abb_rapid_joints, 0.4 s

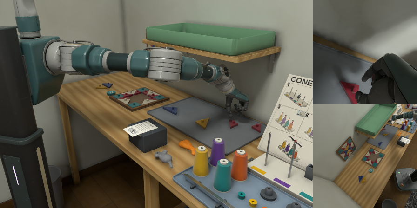R joints 79 100 -98 78 68 -42 48, 371 -733 60, 0 0 -100, 57 -82 0, 12, tips 15 28 124, 15 66 126, 7 43 74, -10 40 66, -22 39 59. Torso joints 653. Base. Camera -732 -727 558, 88 28 -39, 29 -96 -3
MoveAbsJ [79.2,100.5,-97.9,78.0,67.6,-42.2,47.8], vmax, fine, tool0;
g_MoveTo 11.7;
Set_thumb [15.2,27.9,124.4];
Set_index [15.2,66.0,125.9];
Set_middle [6.6,43.2,73.6];
Set_ring [-10.0,40.0,66.0];
Set_little [-21.6,39.5,59.5];
Set_torso [653.1];
Set_base [0.0,0.0,0.0];

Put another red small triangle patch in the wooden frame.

MoveAbsJ [77.7,99.3,-99.8,76.7,67.4,-39.2,49.4], vmax, fine, tool0;
Set_thumb [15.3,27.8,124.4];
Set_index [15.1,65.8,125.9];
Set_middle [6.6,43.3,73.8];
Set_ring [-10.1,40.0,65.8];
Set_little [-21.0,39.6,58.6];
Set_base [-0.1,0.0,0.0];
